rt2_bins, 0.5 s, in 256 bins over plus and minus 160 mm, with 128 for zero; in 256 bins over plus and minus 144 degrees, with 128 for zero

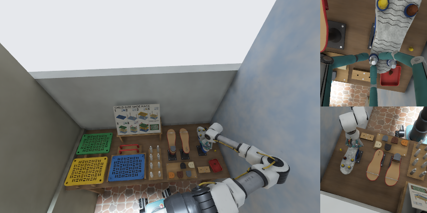R 381 -557 950, 0 0 -100, -51 -86 0, 24, tips 0 -18 199, 16 9 199, -16 9 199. Base. Camera 49 -35 2033, 63 -18 -75, -28 -96 -1

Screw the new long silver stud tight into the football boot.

0 128 128 130 128 128 177 218 128 128 128 128 128 128 128 128 129 128 128 128
